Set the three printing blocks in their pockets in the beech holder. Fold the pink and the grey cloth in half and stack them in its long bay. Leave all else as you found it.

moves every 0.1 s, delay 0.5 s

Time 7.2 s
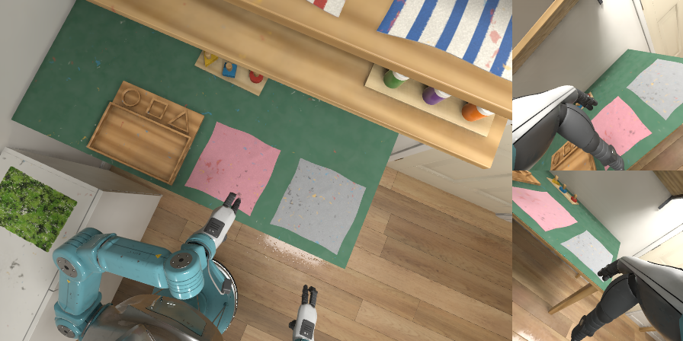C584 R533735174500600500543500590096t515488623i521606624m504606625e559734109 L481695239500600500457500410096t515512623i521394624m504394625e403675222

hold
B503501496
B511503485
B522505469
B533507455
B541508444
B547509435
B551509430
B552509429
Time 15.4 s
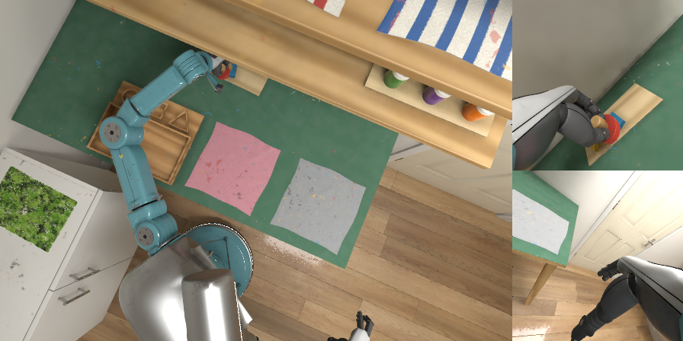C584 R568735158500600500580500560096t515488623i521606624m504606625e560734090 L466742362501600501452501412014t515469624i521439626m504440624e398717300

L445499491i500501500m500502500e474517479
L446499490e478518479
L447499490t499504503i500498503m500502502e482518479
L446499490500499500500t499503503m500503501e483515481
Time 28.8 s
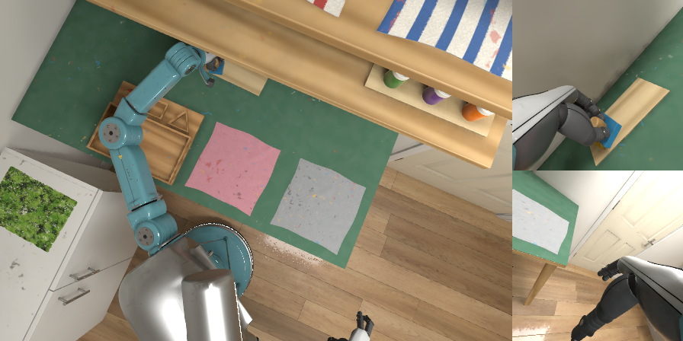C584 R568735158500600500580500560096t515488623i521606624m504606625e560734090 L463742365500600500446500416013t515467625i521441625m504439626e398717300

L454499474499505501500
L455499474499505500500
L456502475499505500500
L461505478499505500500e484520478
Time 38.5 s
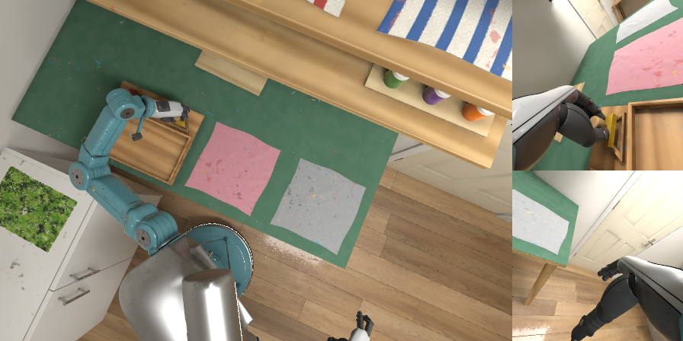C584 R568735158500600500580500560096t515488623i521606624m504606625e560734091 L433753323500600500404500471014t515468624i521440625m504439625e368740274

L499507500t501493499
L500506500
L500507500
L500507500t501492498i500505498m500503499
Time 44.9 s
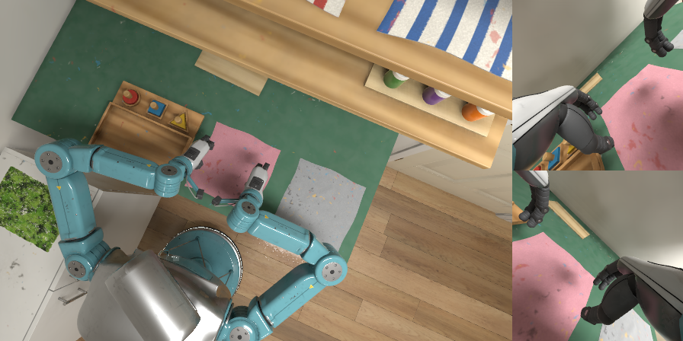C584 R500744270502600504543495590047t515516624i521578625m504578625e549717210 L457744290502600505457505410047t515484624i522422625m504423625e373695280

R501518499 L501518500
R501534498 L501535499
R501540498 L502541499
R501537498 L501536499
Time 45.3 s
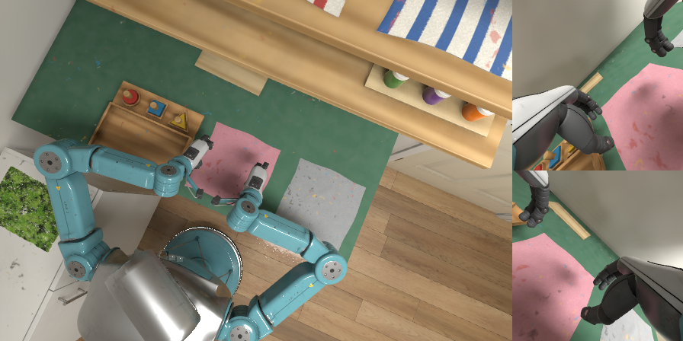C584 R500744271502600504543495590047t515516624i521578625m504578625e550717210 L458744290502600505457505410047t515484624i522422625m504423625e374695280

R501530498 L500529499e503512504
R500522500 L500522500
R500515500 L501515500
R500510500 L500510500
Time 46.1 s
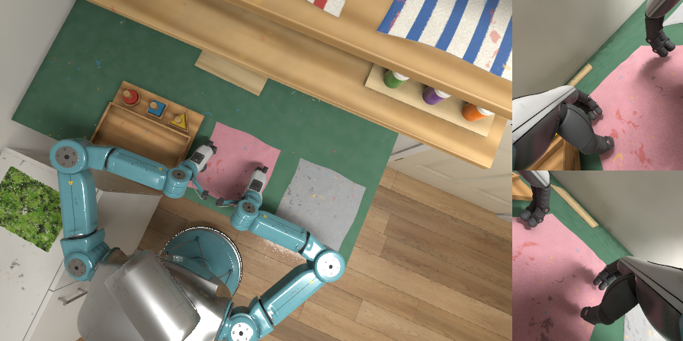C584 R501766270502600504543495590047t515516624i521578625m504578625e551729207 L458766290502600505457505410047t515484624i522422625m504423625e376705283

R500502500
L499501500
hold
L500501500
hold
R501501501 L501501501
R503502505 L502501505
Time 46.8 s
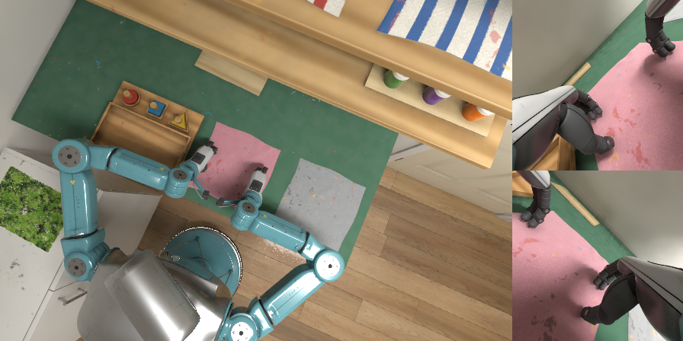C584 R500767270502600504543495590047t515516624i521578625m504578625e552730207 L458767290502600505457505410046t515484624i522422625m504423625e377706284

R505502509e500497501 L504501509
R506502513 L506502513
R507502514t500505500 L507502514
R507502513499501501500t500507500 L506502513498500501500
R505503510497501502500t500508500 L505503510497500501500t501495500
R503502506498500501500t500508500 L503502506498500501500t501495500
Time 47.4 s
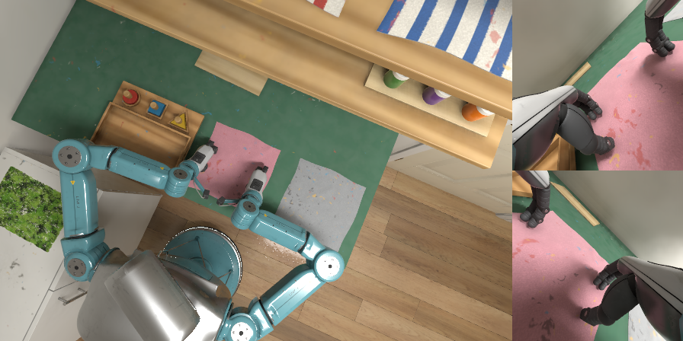C584 R501767271502600504543495590051t515512624i521578625m504578625e551730207 L459767291502600505457505410048t515485624i522422625m504423625e377706284

Rt500509500 L501502503499500500500t501493500
Rt500506500i500498500m500499500 Lt501493500
Rt501509499i500494500m500497500 Lt501494500i499502500m500501500
R500502501t500500499i500501500m500501500 L501501501t501492499i499505499m500502500
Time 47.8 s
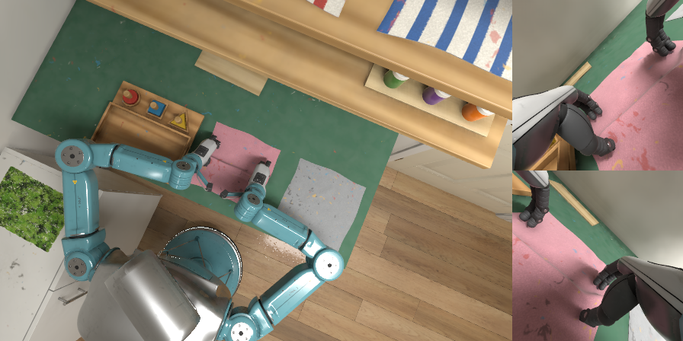C584 R503767276500600501543499590051t515512625i521578625m504578625e551729208 L461768296501600502457502410051t514488624i522422625m504423625e378708284

Ri500502500m500501500 Lt501489499i500507499m500503500
Rt500498500 Lt501491499
Rt500502500i500498500m500498500 Lm500503500
Rt500504500i500495500m500495500 L500502500t500489498i500506499m500505499
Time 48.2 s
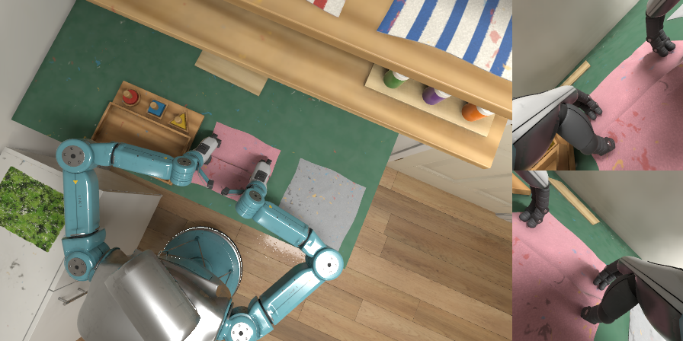C584 R504767276500600501543499590046t515516625i521577625m504577625e551729209 L461768296501600500457500410049t515487625i521422625m504423625e378708284

R500502500t500505500 Lt501484497i499510499m500507499e501497499
Ri500495500m500495500 Lt501484497i499509499m500506499
Ri500496500m500495500 Lt501488497i500507498m500506499
Rt500505500i500496500m500495500 L500501501t500492498i500506498m500506499
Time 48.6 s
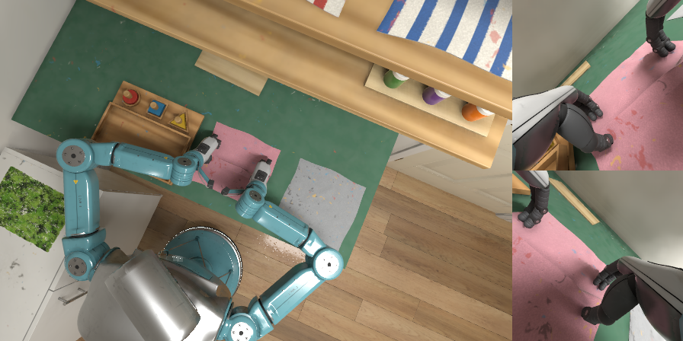C584 R504768276500600501543499590046t515516624i521577625m504577625e551729209 L462768296501600500457501410037t516479624i521429624m504426625e378708284

Ri500496500m500495500 Lt500494499i500505499m500505499
Rt500501500i500496500m500495500 Lm500504500
Ri500496500m500495500 Lt500496499i500503500m500503500
Ri500496500m500495500 Lt500496499i500504500m500504500
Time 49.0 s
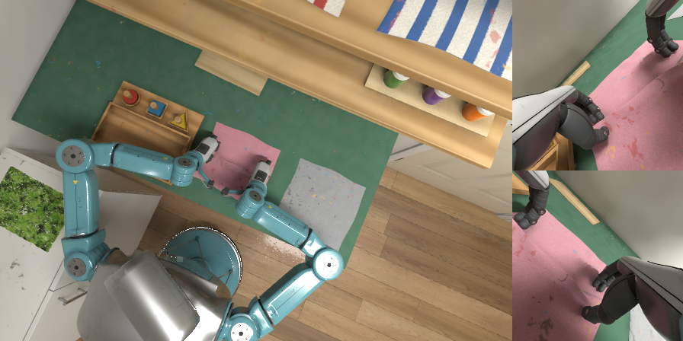C584 R504768276500600501543499590039t515517624i521571625m504571625e551729208 L462768296501600501457501410014t516465621i520439623m504432624e378707284

Ri500496500m500495500 Lt500495499
Ri500495500m500495500 Lt500494499i500505499m500503500
Ri500495500m500494500 Lt500493498i500506498m500503500
Ri500495500m500494500 L500501500500500501500t500492498i500507498m501503500
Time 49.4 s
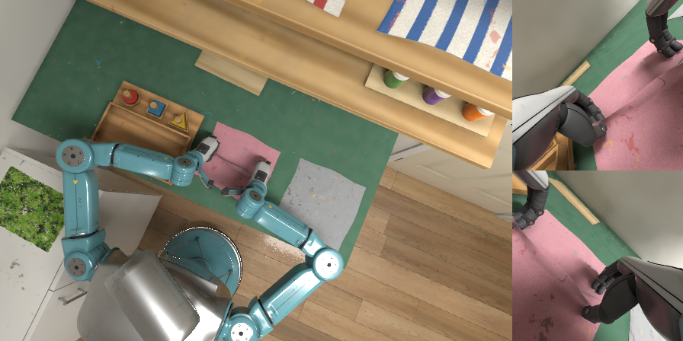C584 R504767276500600501543499590034t515517624i521566625m504566625e551729208 L462768296501600501457501410003t517459620i521444622m504439623e378707284

Ri500495500m500499499 Lm501503499
Ri500495500 Lt500491497i499508498m500503499
Ri500495500 Lm500504499
Ri500494500 Li499509497
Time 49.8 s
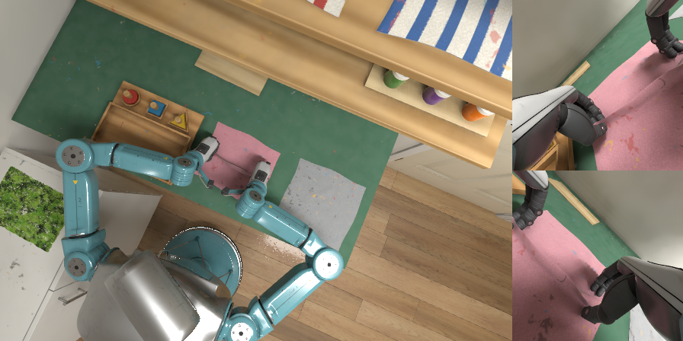C584 R504767277500600501543499590029t515517624i521560625m504561626e551729208 L462768296501600501457501410000t516459621i521444623m504442623e378707284

Ri500493499 Lt501490496
Ri500493498 Li500509497m500503499
Rt500510499i499494497m500498499 Lt501489496
Rt501517498i499493497m500496499
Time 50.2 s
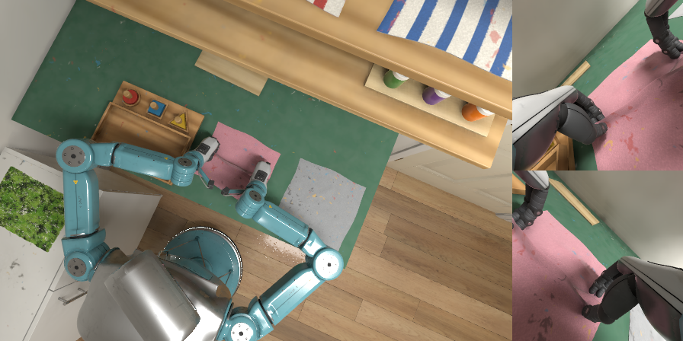C584 R504767277500600501543499590024t515519624i521555626m504560625e551729208 L462768296500600501457501410000t516459622i521445624m504444624e379707284

Rt502522496i499492496m500494498 Lm500504499
Rt502519496i499492497m500494499 Li499509497
Rt501515496i499492497m500495499 Lt500488496
R501498501t501516495i499491496m500496499 L500498501i499510497
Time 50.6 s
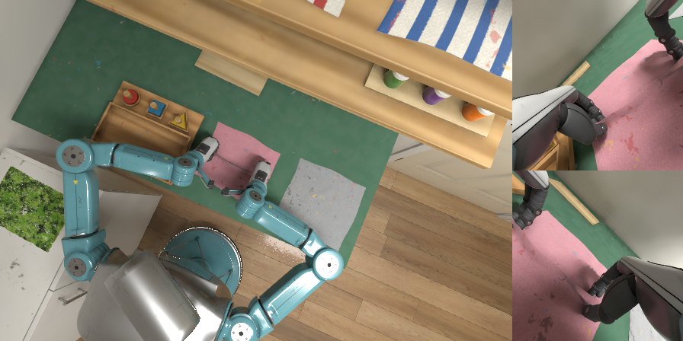C584 R504768276500600501543499590019t515520624i521547624m504559625e551729208 L462768296500600501457501410000t517459622i521445624m504445624e379707284

R501493501t502517495m500496499 L500494501i499510496
R500486500 L500487501t501487495m500504498
R499481500t502517495m500497500 L500481500i500511496
R500479500t502517495m500497500 L500478500
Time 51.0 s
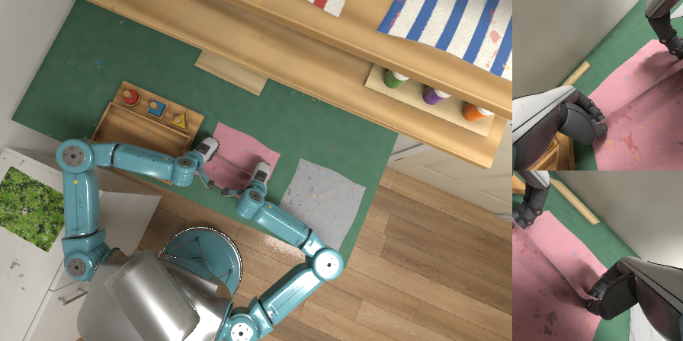C584 R504768276500600501543499590004t515529624i520544623m504553623e551729208 L462768296500600501457501410000t517460622i521445625m504446624e379707284

R500479500t502517495 L500479500
R500486500t502517495m500497499 L500486500t500486495m501504499
Rt502518495
L500500500
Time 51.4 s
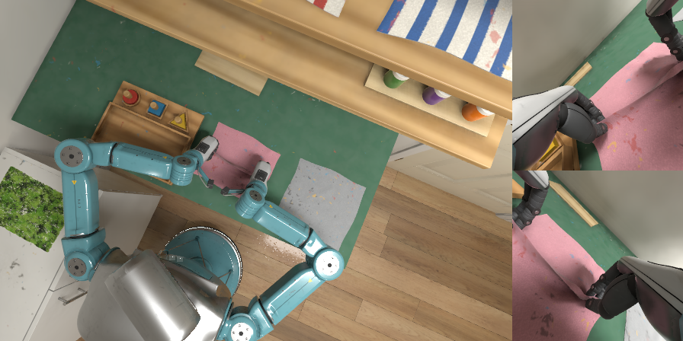C584 R504764276500600501543499590001t515531624i523544624m504549623e551728209 L462764297500600501457501410000t516460623i520445625m504446624e378706284

Li498511495m500505498
Rm501497499 Lt500485494
hold
hold
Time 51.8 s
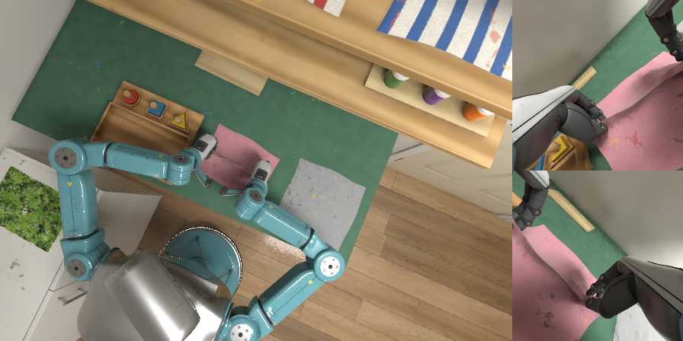C584 R504757276500600501543499590000t515532624i523545624m504548623e550724209 L461757296500600501457501410000t517460623i522446625m504446624e378702283

Rt502518494m500496498
hold
hold
hold
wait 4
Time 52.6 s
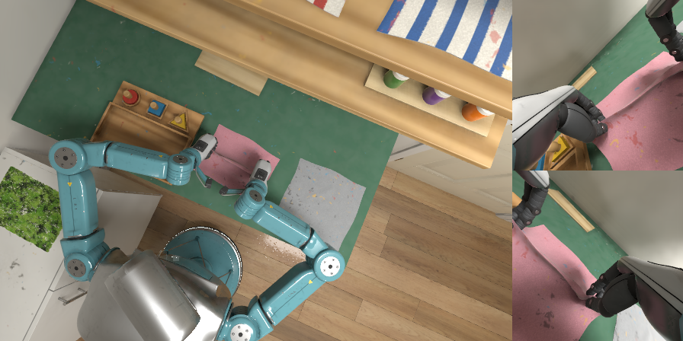C584 R504757276500600501543499590000t515532624i524545624m504548624e550724209 L462757296500600501457501410000t516460623i521445625m504446625e378702283

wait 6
R501482501 L500482500
R501464502e497479503 L500464500e498481493
R500455501499500500500e495474504 L500455500e498477491
R500456501e494475504 L500456500e500480492
R501457503 L501457500e501482492
R502457503e493472501 L500457500e502482492
R501457502e492469499 L500457500e503482491
R501460501e492472498 L500459500499500500500e504485492
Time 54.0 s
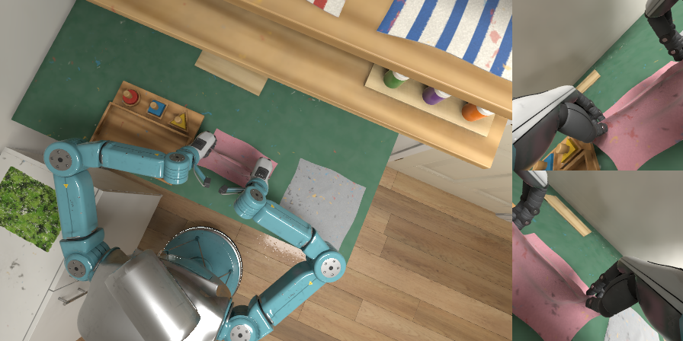C584 R504745277500600501543499590000t515532624i524545624m504548624e549717211 L461745296500600501457501410000t516460623i521445625m504446625e377696280

R500475501 L500475500e502490494
R500491501 Le500495497
hold
L500500500
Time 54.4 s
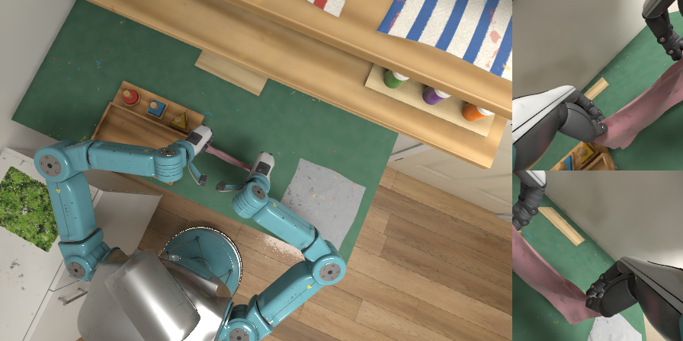C584 R505726278500600500543500590000t515532624i524545624m504548624e546705211 L462726297500600501457501410000t516460623i521445625m504446625e378688277

hold
hold
hold
hold
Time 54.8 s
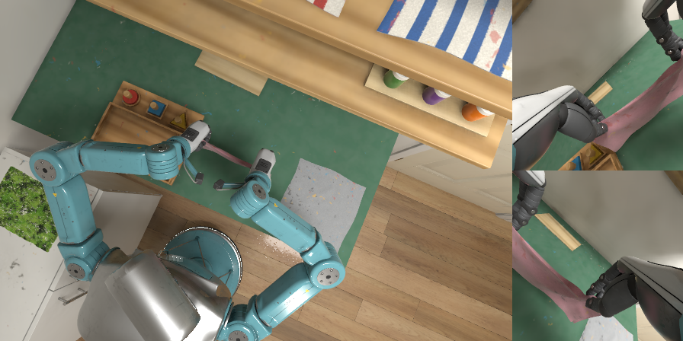C584 R505720278500600500543500590000t515532624i524545624m504548624e544701211 L462720297500600500457500410000t516460623i521445625m504446625e378685275

B499500505
B495501518
B490502535
B485503551
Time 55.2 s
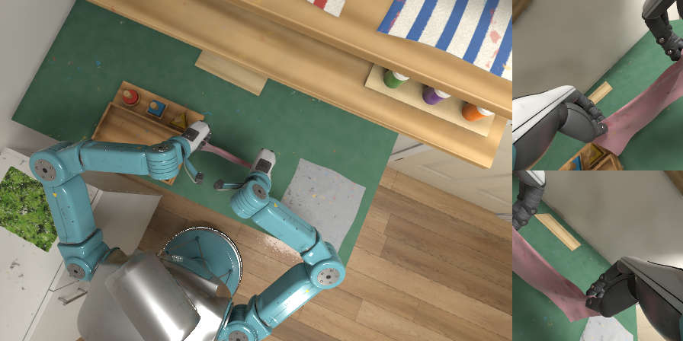C584 R505720278500600500543500590000t515532624i524545624m504548624e544701211 L462720296500600500457500410000t516460623i521445625m504446625e378685275

B482503561
B482503564
B483502562
B484502555
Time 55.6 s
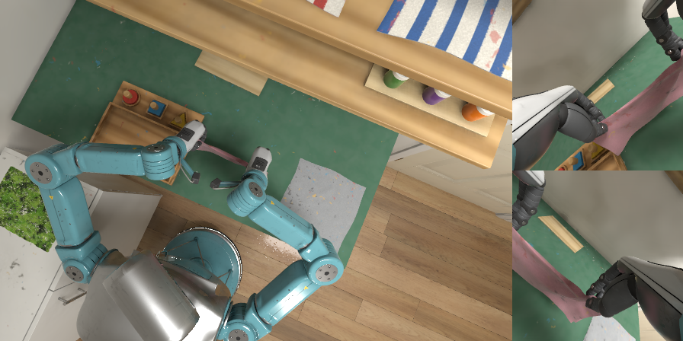C584 R497720281500600500538500592000t515532624i524545624m504548624e540701216 L453720297500600500462500408000t516460623i521445625m504446625e371685271

R501500500 B488502542
B493501526
hold
L502501501500500501500
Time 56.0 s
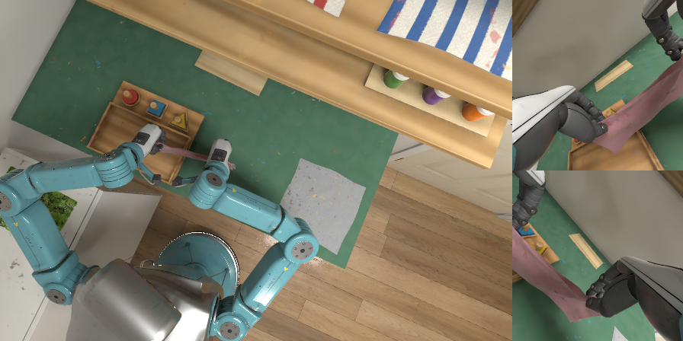C584 R468720286500600500520500598000t515532624i524545624m504548624e523701230 L422720293500600500480500402000t516460623i521445625m504446625e347685253

L501500500
hold
hold
hold
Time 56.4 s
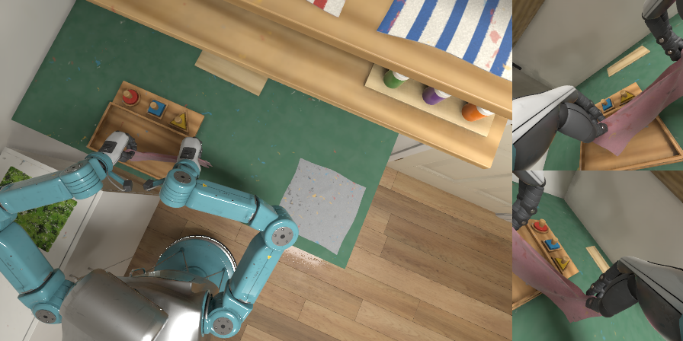C584 R455720286500600500511500599000t515532624i524545624m504548624e514701236 L408720289500600500489500401000t516460623i521445625m504446625e337686242

hold
hold
hold
hold
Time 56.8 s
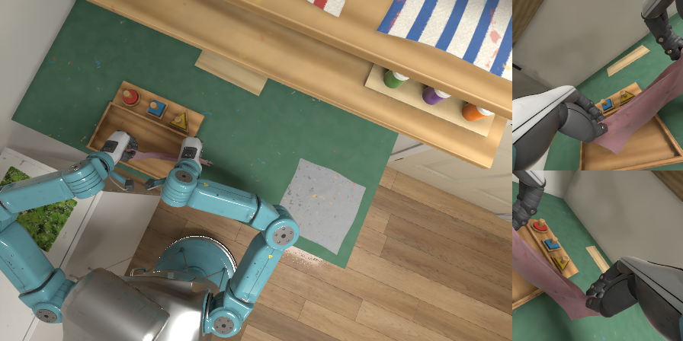C584 R456720286500600500512500599000t515532624i524545624m504548624e515701235 L409720290500600500488500401000t516460623i521445625m504446625e337685243

hold
hold
hold
hold
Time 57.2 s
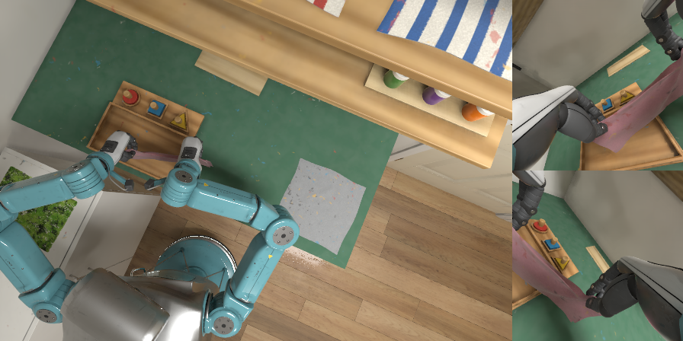C584 R456720286500600500512500599000t515532624i524545624m504548624e515701235 L409720290500600500489500401000t516460623i521445625m504446625e337685243

hold
hold
hold
hold
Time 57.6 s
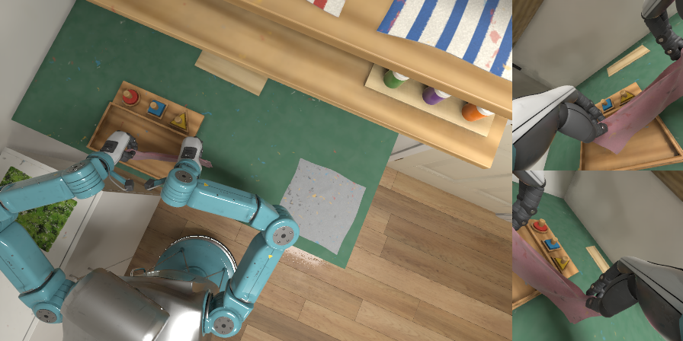C584 R456720286500600500512500599000t515532624i524545624m504548624e515701235 L409720290500600500489500401000t516460623i521445625m504446625e337685243

hold
hold
hold
hold
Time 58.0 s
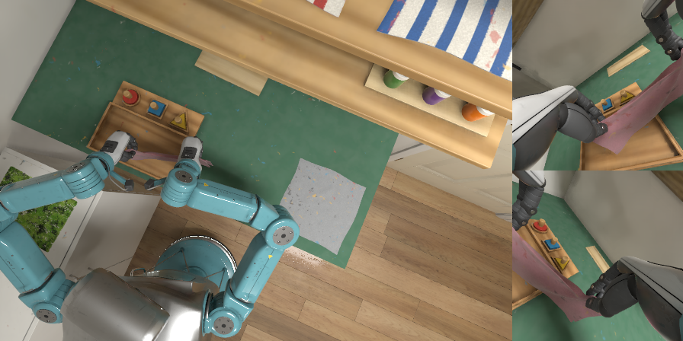C584 R456720286500600500512500599000t515532624i524545624m504548624e515701235 L409720290500600500489500401000t516460623i521445625m504446625e337685243

hold
R479502492500504500500e486484502 L480502498500504500500
R457503483500508500500e470469502 L461504497500508500500
R446503479500510500500e460463501 L450504496500510499500
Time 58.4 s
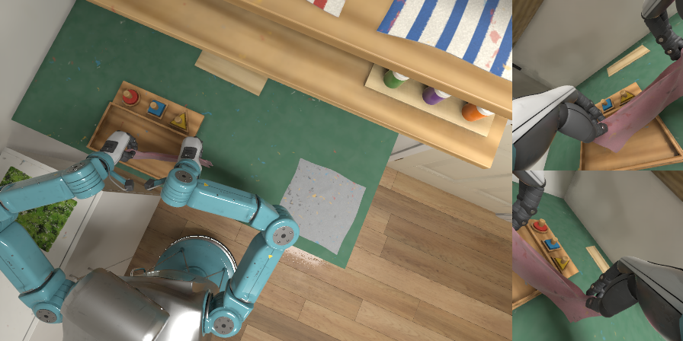C584 R456720286500600500512500599000t515532624i524545624m504548624e515701235 L409720290500600500489500401000t516460623i521445625m504446625e337685243

R448504480500510500500e456467500 L452504496500511500500
R451504481500510500500e451467496 L454504496500510500500
R450505480500510500500e449472494 L453505496499510500500
R451506481500510500500e448484497 L454507496499510500500
R455510483500509501500e451495500 L458510496500509500500
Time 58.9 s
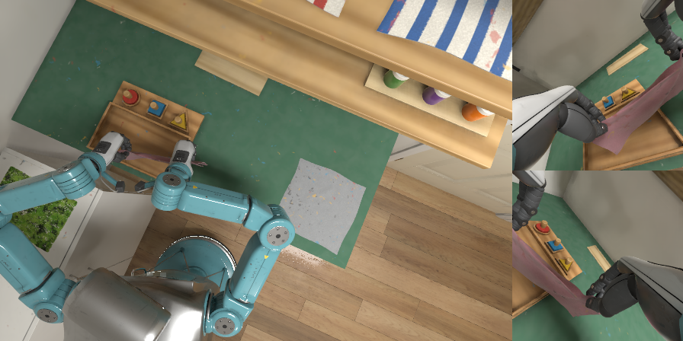C584 R444721281500600500519500598000t515533624i524545624m504548624e505691236 L398721289500600500481500402000t516460623i521445625m504446625e324690239

R464520487500506501500 L466520496500506501500
R474529493 L475529497
R487528504 L487528505
R497522513 L496522514
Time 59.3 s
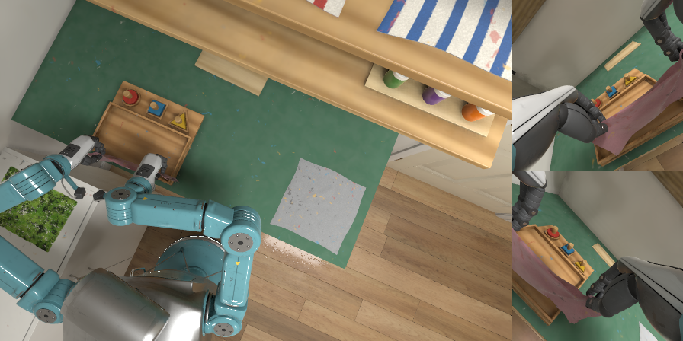C584 R423723273501600500534500594000t515533624i524545624m504548624e483680234 L378723287500600500466500406000t516460623i521445625m504446625e307698229

R506514523 L506514523
R512509530 L512508530
R515508532 L514508531
R514511530 L514511530e518497519
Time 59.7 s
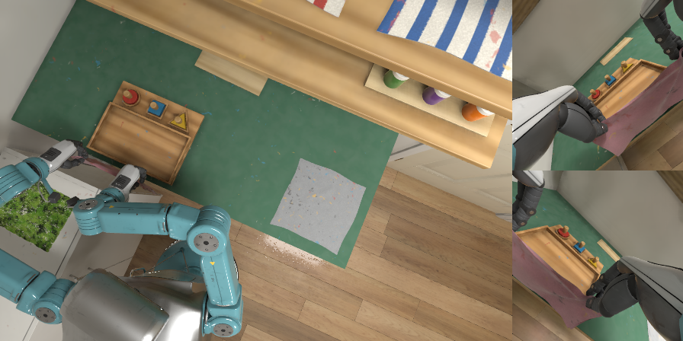C584 R409732269500600500541500591000t515533624i524545624m504548624e471684236 L365732285500600500459500409000t516460623i521445625m504446625e298706223

R512514527 L513514528
R512516526 L512515526
R511516525 L511518524
R510518523 L510518523
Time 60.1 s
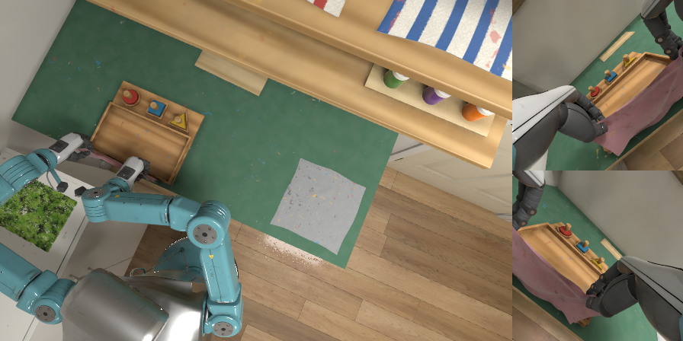C584 R412738279500600500540500591000t515533624i524545624m504548624e473689239 L368738296499600500460500409000t516460623i521445625m504446625e304707230

R509519520 L509519521
R510519519 L509519519
R509520519 L508519519
R508519518 L508519518
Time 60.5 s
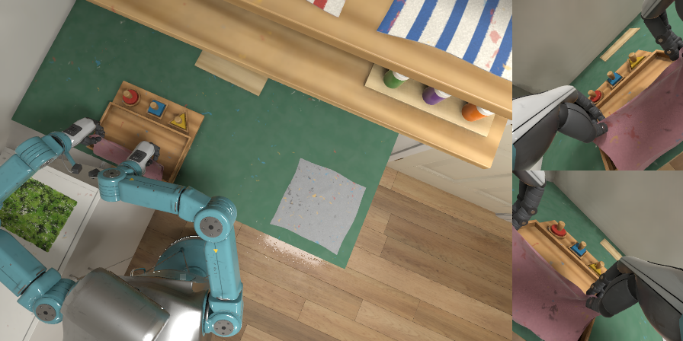C584 R417744291500600500540500592000t515533624i524545624m504548624e476694242 L373744307499600500460499409000t516460623i521445625m504446625e311708238

R507517515 L507518515
R506515513 L506515513
R505514512 L505513512
R504513510 L505513510
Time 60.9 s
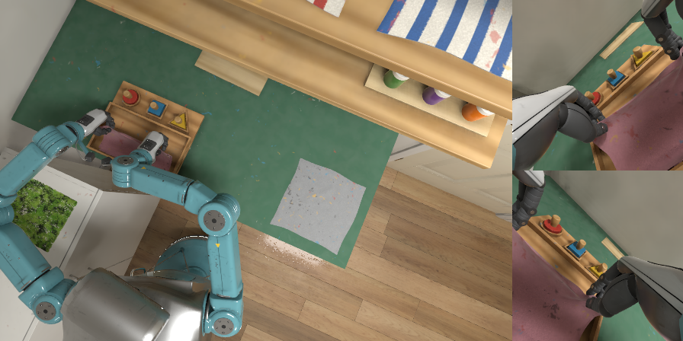C584 R421752299500600500540500591000t515533624i524545624m504548624e477700245 L377752316499600500460500409000t516460623i521445625m504446625e317711243

R502508506 L502508506
hold
hold
hold
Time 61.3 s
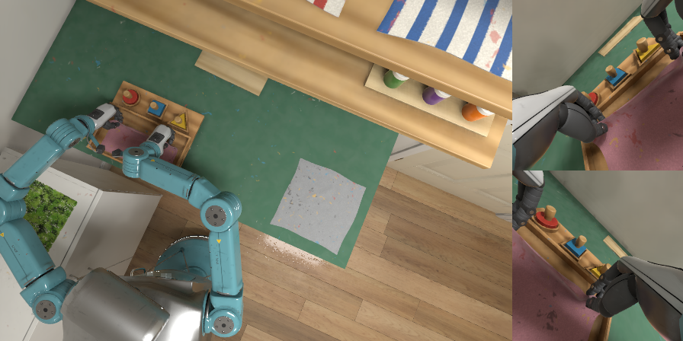C584 R424759306500600500540500591000t515533624i524545624m504548624e477705246 L380759323500600500460500408000t516460623i521445625m504446625e322715247

R500499500i496491496 Lt501486495
Rt502509497i497500499m500505501 L500499500t500495497i500503498m500498499
R500498499t501495500i499516503m500516502 L500498499t499512501i500488501m500487501
R500497499t501484500i501531502m500527502 L500497499t499523501i500481500m500483500
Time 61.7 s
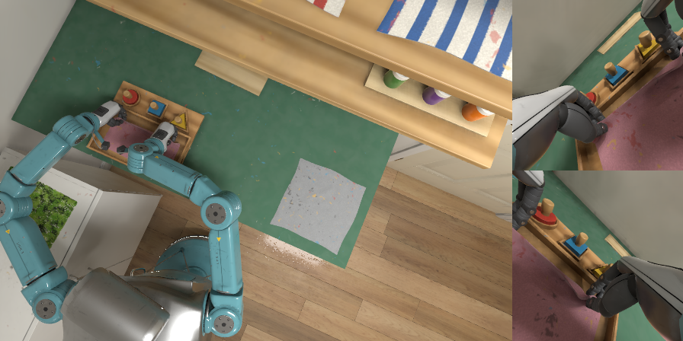C584 R424762308500600500540500592000t515533624i524545624m504548624e477707246 L381762325499600500460500408000t516460623i521445625m504446625e324716248

R499495498t501482501i500530502m500520501 L499495498t499524502i500481501m500480501e499495499
R499493497i499518499m500512500 L499492497i500487500e498493498
R499488497t500495500i499509498m500511500e499490497 L499487497t500506500e498493498
R499483497m500506500 L499483498e499493498
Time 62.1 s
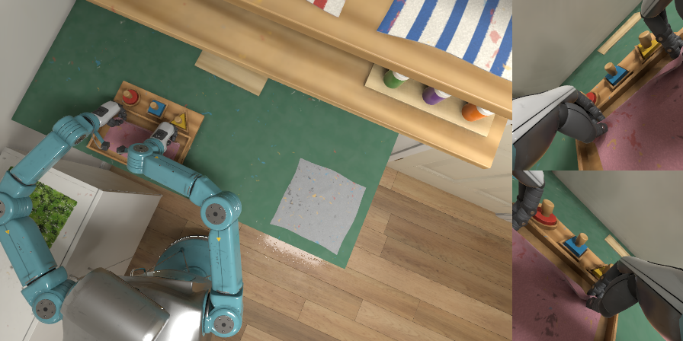C584 R424761308500600500540500592003t514533624i521548625m504554625e477706246 L381761325500600500460500408003t516461622i521443625m504442625e323716248

R498477497i500502499m500503500 L499478497e500490498
R502475497 L502474496e501489498
R519475494m500499500 L517475490e507487501
R538479489500499500500 L535479482e513485503
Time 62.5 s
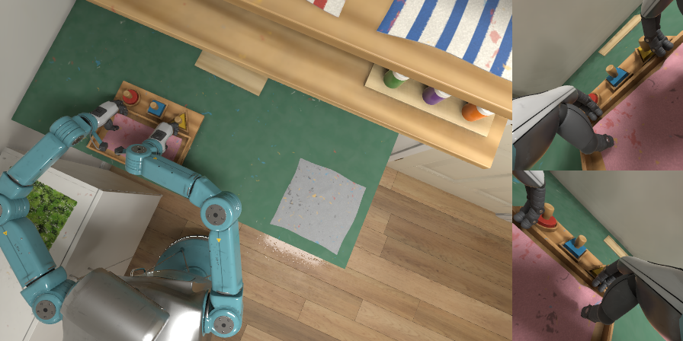C584 R424758307500600500540500591045t515516625i521576626m504576625e477704246 L380758324500600500460500408046t515484624i521423626m504423625e323713247

R549486486500497500500 L546486477500497500500e518485505
R551493485501494500500 L548493476501493499500e521487506
R551499486501492499500 L548499476501492499500e525488507
R552500485501492499500 L549500475501492500500
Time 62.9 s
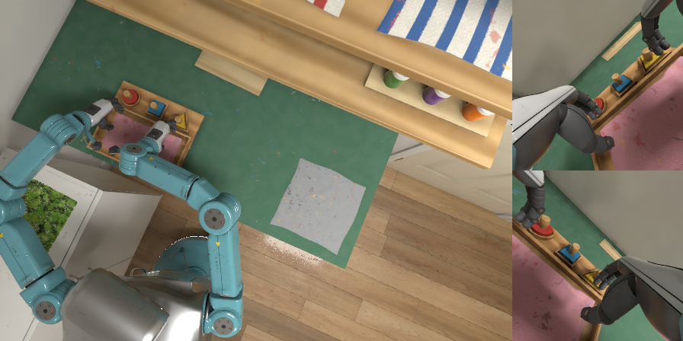C584 R426748305500600500540500592048t515515624i521578625m504578625e480698244 L383748322500600500460500408047t515484624i521422626m504422625e324709246

R552501485500492499500 L549500475501492500500
R551500485500492500500 L549500476502492499500
R551500485501492500500e548508467 L549500475502492499500e541488504
R552500486501492499500e546510463 L549500475501492499500
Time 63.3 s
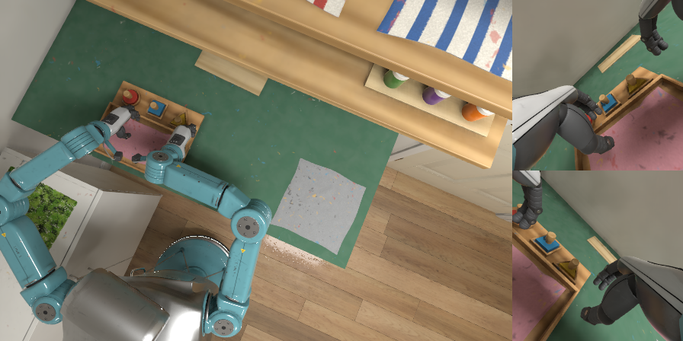C584 R448744299500600502533498594048t515515624i521578625m504578625e504695238 L403744312500600501467501406047t515484624i521422626m504422625e332703249

R552499485501492499500e540512462 L549499475501491500500
R547500486501492500500e535513462 L545500478501492500500
R530501491500495500500e521511476 L528500486501495500500
Re507505492
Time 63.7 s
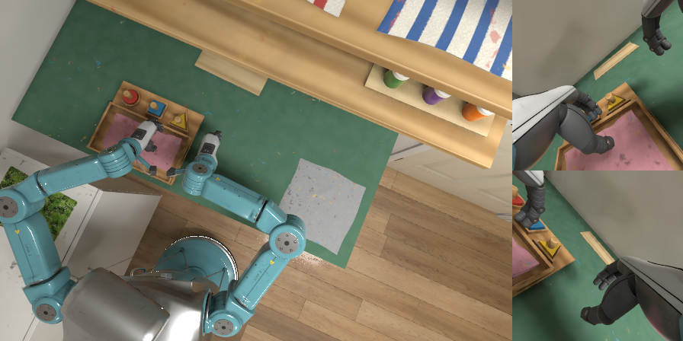C584 R470744293500600504521496598048t515515624i521578625m504578625e526698226 L424744301500600504479504402047t515484624i521422626m504422625e348699252

L499502500
hold
R501499500
hold
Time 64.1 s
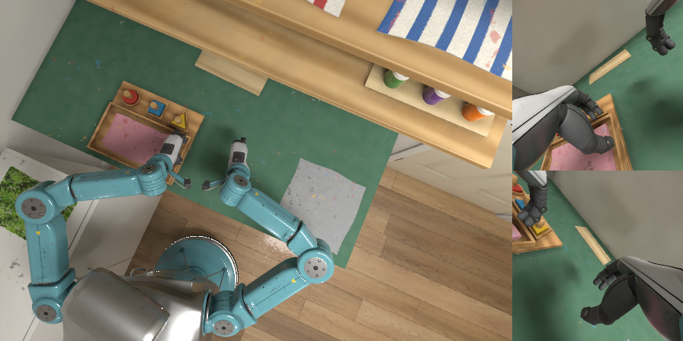C584 R488744288500600506512494599048t515515624i521578625m504578625e539703214 L441744293500600505489505401047t515484624i521422626m504422625e363696251

B500497496
B498487487
B495473473
B492460460
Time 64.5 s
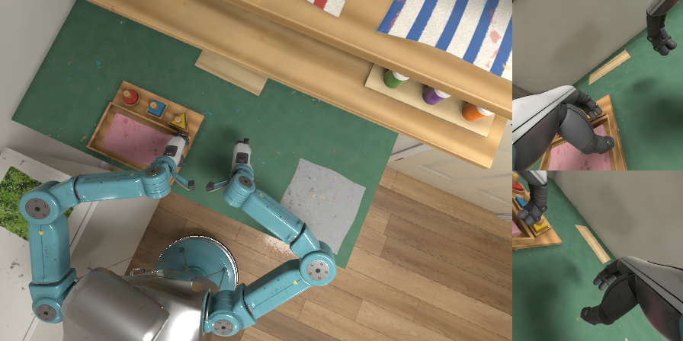C584 R489744288501600505511495599048t515515624i521578625m504578625e541704212 L442744292500600505489505401047t515484624i521422626m504422625e366696251

B489450450
B488444445
B487442442
B488444443
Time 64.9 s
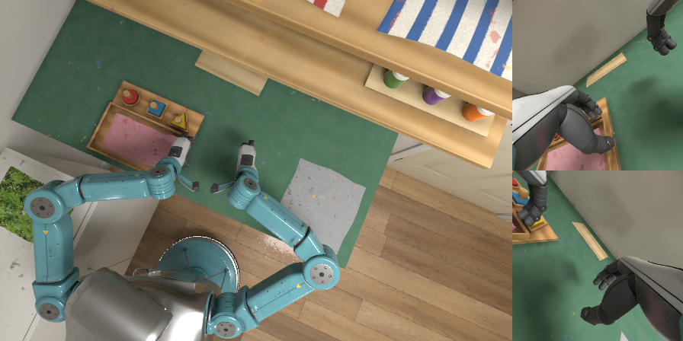C584 R499744284501600505515495599048t515515624i521578625m504578625e549704206 L452744290501600505485505401047t515484624i521422626m504422625e376696252

B489449449
B491458458
B493469469
B497483482
